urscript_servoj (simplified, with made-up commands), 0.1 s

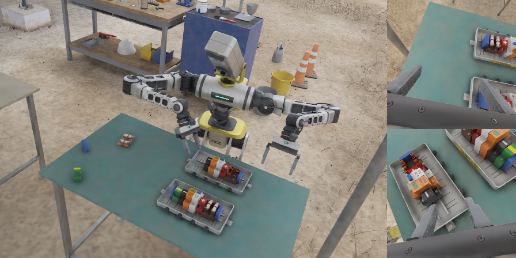R joints 95 47 -90 127 -99 57 25, 394 -39 113, 29 51 -81, 87 -50 -1, 54. L joints 9 97 7 127 84 -64 -146, 431 338 186, 64 -9 -77, -14 -99 0, 110. Torso joints 355. Base. Camera 1557 237 1067, -79 -20 -58, -32 94 12
right: servoj([1.6591, 0.8200, -1.5764, 2.2244, -1.7275, 0.9967, 0.4298])
right: rq_move(130)
left: servoj([0.1489, 1.6890, 0.1270, 2.2234, 1.4641, -1.1198, -2.5483])
left: rq_move(0)
set_torso([0.355])
set_base([0.000, 0.000, 0.0000])

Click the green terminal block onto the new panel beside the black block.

right: servoj([1.6485, 0.9019, -1.5845, 2.2223, -1.8059, 1.0089, 0.5261])
left: servoj([0.1528, 1.6789, 0.1187, 2.2263, 1.4516, -1.1226, -2.5469])
set_torso([0.358])
set_base([0.000, 0.000, 0.0001])
